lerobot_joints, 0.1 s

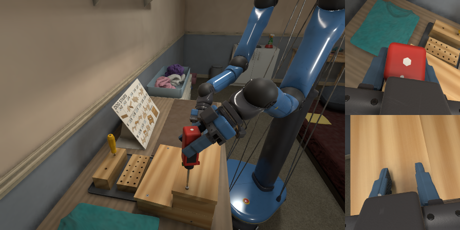R joints -41 27 60 28 -46 -39, 523 275 208, 27 69 -68, 93 -37 0, 40. L joints 36 19 99 27 -74 -33, 617 487 368, 78 3 -62, 1 -100 -4, 46. Torso joints 834. Base. Camera 692 841 681, -9 -85 -52, -99 11 0
{"right_j1.pos": -41.4, "right_j2.pos": 27.3, "right_j3.pos": 59.5, "right_j4.pos": 27.6, "right_j5.pos": -46.3, "right_j6.pos": -38.8, "right_grip.pos": 43, "left_j1.pos": 36.1, "left_j2.pos": 19.2, "left_j3.pos": 98.7, "left_j4.pos": 27.0, "left_j5.pos": -73.5, "left_j6.pos": -33.3, "left_grip.pos": 49, "t1.pos": 833.9, "forward.pos": 0.0, "left.pos": 0.0, "turn_left.pos": 0.0}

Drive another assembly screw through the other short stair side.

{"right_j1.pos": -41.3, "right_j2.pos": 28.3, "right_j3.pos": 57.1, "right_j4.pos": 27.9, "right_j5.pos": -45.9, "right_j6.pos": -39.2, "right_grip.pos": 43, "left_j1.pos": 36.4, "left_j2.pos": 20.0, "left_j3.pos": 95.4, "left_j4.pos": 28.7, "left_j5.pos": -73.7, "left_j6.pos": -35.2, "left_grip.pos": 39, "t1.pos": 832.8, "forward.pos": -0.1, "left.pos": 0.0, "turn_left.pos": 0.0}
